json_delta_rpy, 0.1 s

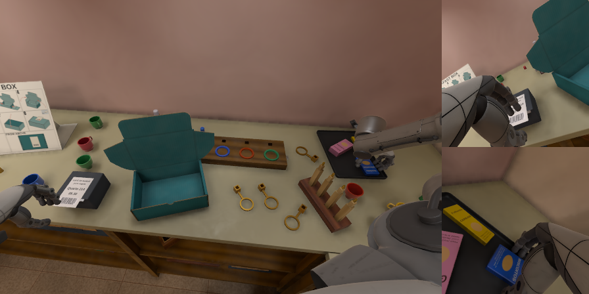R 388 -795 27, 1 0 -100, -36 -93 0, 64, tips 12 11 134, 25 91 135, 6 91 135, -12 91 132. L 530 303 169, 15 -13 -98, -95 25 -18, 36, tips 14 -25 134, 25 -76 135, 6 -77 135, -12 -77 131. Base. Head -22 46. Camera 128 -31 674, 64 -26 -72, -37 -93 0

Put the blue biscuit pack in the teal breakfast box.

{"right": {"position": {"x": -0.4, "y": -0.9, "z": -2.0}, "grip": 0.60, "index": {"index_x": 0.0, "index_y": 1.0, "index_z": 0.0}, "middle": {"middle_x": 1.0, "middle_y": 2.0, "middle_z": 0.0}, "ring": {"ring_x": 0.0, "ring_y": -1.0, "ring_z": 0.0}}}
